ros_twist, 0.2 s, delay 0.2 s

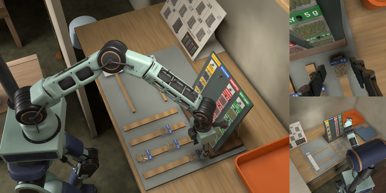R 648 -87 76, 5 2 -100, 30 -95 0, 58. Base. Camera 416 -723 1303, 2 60 -80, 100 -7 -3

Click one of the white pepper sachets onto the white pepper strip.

twist: {linear: {x: -0.001, y: -0.002, z: -0.001}, angular: {x: 0.00, y: 0.03, z: 0.00}}
gripper: {position: 0.058}
cmd_vel: {linear: {x: 0.000, y: 0.000}, angular: {z: 0.00}}
